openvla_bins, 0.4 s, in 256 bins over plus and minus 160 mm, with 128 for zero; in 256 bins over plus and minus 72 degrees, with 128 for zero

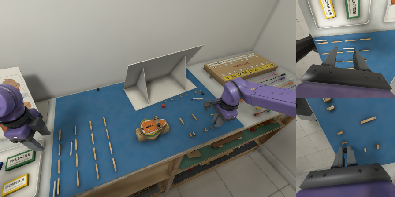R 324 113 685, 0 69 72, -22 -70 68, 13. L -379 149 518, 0 69 72, -10 -72 69, 50. Base. Camera 623, 0 -69 -72

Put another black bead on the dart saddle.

53 117 113 128 160 161 0 128 128 128 128 128 128 136 128 128 128
